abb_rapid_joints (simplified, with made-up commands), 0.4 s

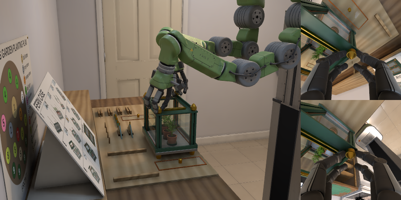R joints -12 2 85 19 134 151 -84, 505 -39 218, -19 22 -96, -77 -64 0, 20, tips 18 -18 147, 18 18 146, -18 16 146, -18 -17 146. L joints 1 32 26 61 66 -137 -85, 667 154 219, 19 -23 -96, 77 63 0, 20, tips 19 19 147, 18 -17 147, -18 -15 146, -18 15 146. Torso joints 840. Base. Camera 942 1194 550, -23 -93 -27, -97 24 -1
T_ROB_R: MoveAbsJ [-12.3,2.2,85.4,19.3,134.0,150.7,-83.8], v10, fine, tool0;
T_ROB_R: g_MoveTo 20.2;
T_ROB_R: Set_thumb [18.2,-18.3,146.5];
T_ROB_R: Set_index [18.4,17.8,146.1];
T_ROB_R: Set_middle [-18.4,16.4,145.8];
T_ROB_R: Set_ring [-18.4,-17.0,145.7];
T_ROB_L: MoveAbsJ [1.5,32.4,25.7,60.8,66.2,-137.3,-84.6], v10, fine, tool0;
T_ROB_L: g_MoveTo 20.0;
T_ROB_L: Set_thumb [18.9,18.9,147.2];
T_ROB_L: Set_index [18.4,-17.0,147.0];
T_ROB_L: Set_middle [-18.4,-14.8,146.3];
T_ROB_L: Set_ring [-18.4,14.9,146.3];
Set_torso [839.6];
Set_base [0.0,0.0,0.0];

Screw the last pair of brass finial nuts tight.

T_ROB_R: MoveAbsJ [-12.0,1.0,84.9,22.0,134.5,150.8,-79.8], v30, fine, tool0;
T_ROB_R: g_MoveTo 1.9;
T_ROB_R: Set_thumb [18.2,13.3,129.5];
T_ROB_R: Set_index [18.4,-24.8,120.1];
T_ROB_R: Set_middle [-18.4,-22.8,122.2];
T_ROB_R: Set_ring [-18.4,22.6,123.5];
T_ROB_L: MoveAbsJ [1.6,33.0,25.4,60.1,67.2,-137.8,-86.6], v10, fine, tool0;
T_ROB_L: g_MoveTo 1.5;
T_ROB_L: Set_thumb [18.9,-11.4,129.2];
T_ROB_L: Set_index [18.4,24.8,119.2];
T_ROB_L: Set_middle [-18.4,21.6,123.2];
T_ROB_L: Set_ring [-18.4,-21.5,123.2];
